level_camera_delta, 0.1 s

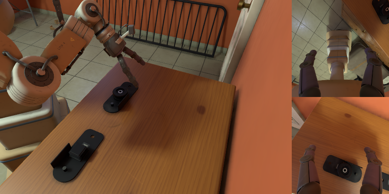R -19 408 537, 63 75 -18, -13 -14 -98, 126, tips 0 -75 146, 0 74 146. L -301 268 701, 0 100 0, 36 0 -93, 126, tips 0 75 146, 0 -74 147. Camera 509, 1 70 71, 100 -1 0

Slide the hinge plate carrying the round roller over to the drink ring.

R510472503499499493500t500501500i500500500 L500500500500500500500
